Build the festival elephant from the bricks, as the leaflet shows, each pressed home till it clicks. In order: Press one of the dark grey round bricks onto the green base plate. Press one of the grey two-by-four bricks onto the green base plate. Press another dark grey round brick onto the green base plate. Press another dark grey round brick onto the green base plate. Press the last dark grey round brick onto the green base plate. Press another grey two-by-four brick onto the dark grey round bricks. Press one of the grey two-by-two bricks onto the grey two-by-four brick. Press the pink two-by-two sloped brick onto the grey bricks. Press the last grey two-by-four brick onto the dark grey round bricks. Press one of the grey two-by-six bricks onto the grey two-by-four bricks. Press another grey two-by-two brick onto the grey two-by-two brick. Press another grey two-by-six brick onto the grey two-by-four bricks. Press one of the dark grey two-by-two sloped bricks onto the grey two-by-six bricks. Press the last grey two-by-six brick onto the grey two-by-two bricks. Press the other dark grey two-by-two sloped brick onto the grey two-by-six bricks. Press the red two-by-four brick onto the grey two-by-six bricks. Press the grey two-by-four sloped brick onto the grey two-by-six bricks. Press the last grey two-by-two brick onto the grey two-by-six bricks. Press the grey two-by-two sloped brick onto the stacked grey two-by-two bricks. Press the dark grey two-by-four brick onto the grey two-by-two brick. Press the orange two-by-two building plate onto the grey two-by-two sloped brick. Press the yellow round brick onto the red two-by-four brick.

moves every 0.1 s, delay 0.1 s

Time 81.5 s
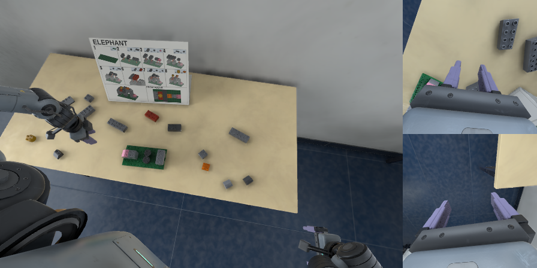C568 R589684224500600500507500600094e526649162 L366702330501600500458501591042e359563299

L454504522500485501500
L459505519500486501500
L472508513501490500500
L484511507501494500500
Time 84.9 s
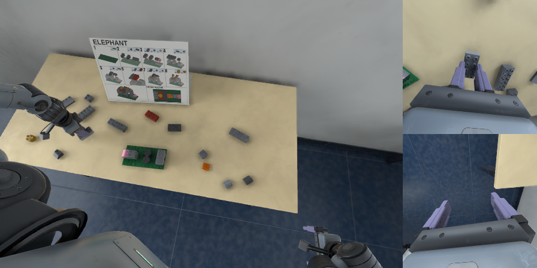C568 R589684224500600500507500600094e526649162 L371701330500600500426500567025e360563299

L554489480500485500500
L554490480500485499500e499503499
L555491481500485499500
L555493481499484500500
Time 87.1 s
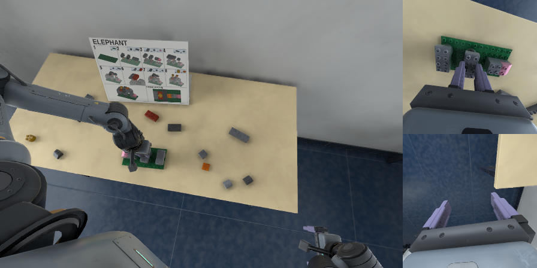C568 R589684224500600500507500600094e526649162 L435701307500600500401500511025e376585314

hold
L501502500
L501503500
L501504500
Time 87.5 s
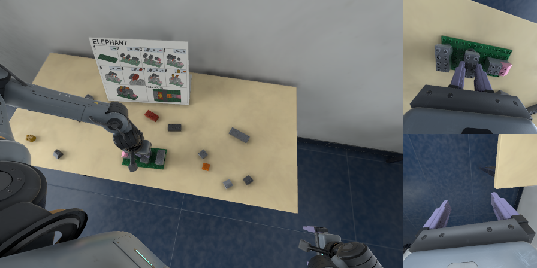C568 R589684224500600500507500600094e526649162 L436702307500600500400500510025e376586315

L500503500
L500503499
L500503499
hold
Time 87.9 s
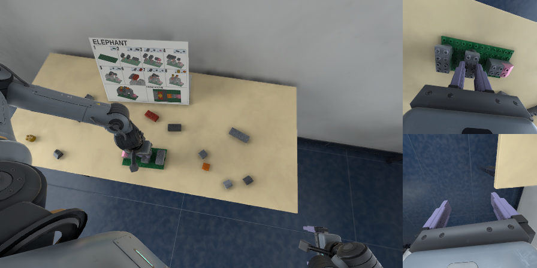C568 R589684224500600500507500600094e526649162 L436703307500600500400500510025e377586315

hold
L500501499
L500499499
hold
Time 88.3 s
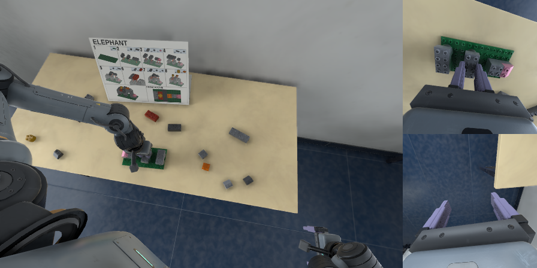C568 R589684224500600500507500600094e526649162 L436703307500600500400500510025e377586315

L499500499
hold
L499501499
L500502500
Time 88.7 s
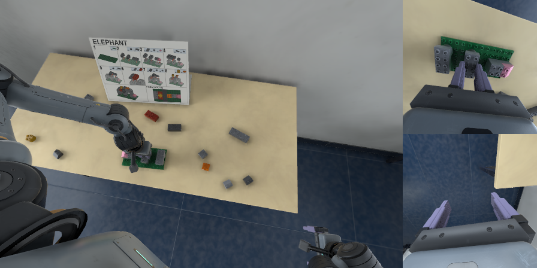C568 R589684224500600500507500600094e526649162 L435703307500600500400500510025e376586315

hold
L500503500
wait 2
L500505500
L500507500
L500509500
L500510500
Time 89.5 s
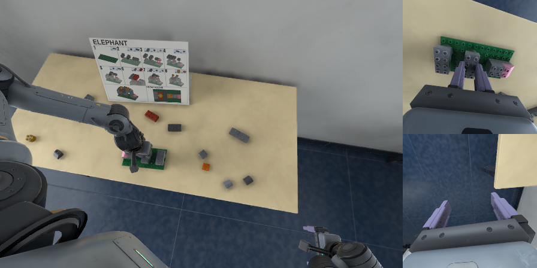C568 R589684224500600500507500600094e526649162 L435704307500600500401500510025e377587315

L500509499500500500500
hold
hold
L500503500
L500500500500500500510
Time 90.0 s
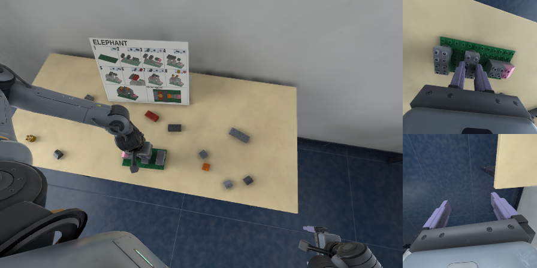C568 R589684224500600500507500600094e526649162 L435704307500600500401500510025e377587315

L500499500500500500508
hold
hold
L501499500
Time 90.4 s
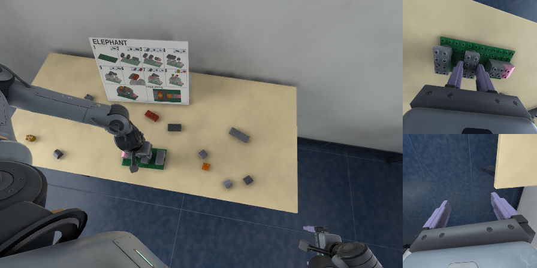C568 R589684224500600500507500600094e527649162 L435704307500600500401500510035e377587315

L503492501500503500500
L508486502500507500500
L522489506500514500500
L537495510500521500500
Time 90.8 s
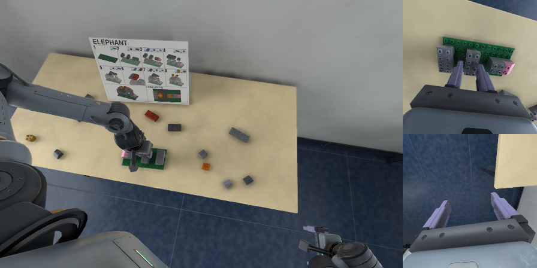C568 R588684224500600500507500600094e527649162 L440700308500600500402500522033e379587316

L548498512500525500500
L553500514500527500508e546518521
L554501514500528500500
L554501515500528500500
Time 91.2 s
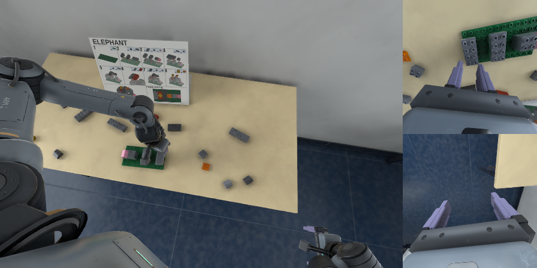C568 R589684224500600500507500600094e527649162 L462699314500600500419500559033e398595325

L554501514500528500500
L554502513500528500500
L554502514500529500500
L554502514501529500500e555501506
